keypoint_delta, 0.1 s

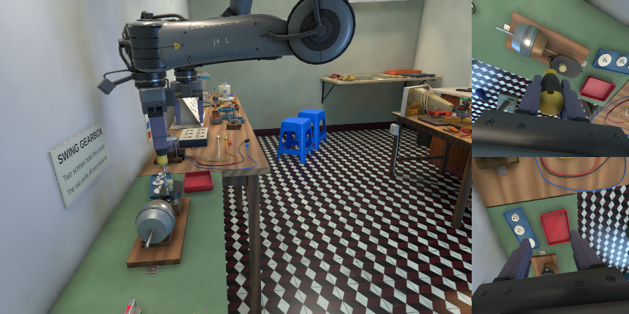R -158 202 907, -1 100 0, 99 1 10, 62. L -180 184 618, 1 100 1, -29 -1 96, 31. Base. Camera 409, -2 35 94, 100 4 0

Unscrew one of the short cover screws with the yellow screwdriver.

R500500500 L502503500498500467497500534 B500500500
